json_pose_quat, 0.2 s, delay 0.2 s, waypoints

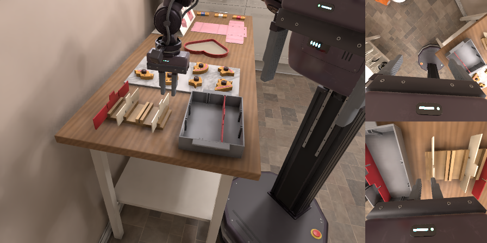R 469 -247 109, 0 1 -100, 72 -69 -1, 22. L 489 152 331, 0 0 -100, 0 -100 0, 110. Base. Camera 777 297 493, -44 -65 -63, -85 53 4
{"right": {"position": [0.469, -0.247, 0.109], "rotation": [0.004, -0.920, -0.392, 0.000], "gripper": 0.022}, "left": {"position": [0.489, 0.152, 0.331], "rotation": [0.001, -1.000, 0.000, 0.001], "gripper": 0.110}, "base": [0.000, 0.000, 0.000]}

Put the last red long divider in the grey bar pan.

{"right": {"position": [0.540, -0.313, 0.106], "rotation": [0.001, -0.915, -0.405, 0.001]}, "left": {"position": [0.489, 0.152, 0.330]}, "base": [0.000, 0.000, 0.001]}
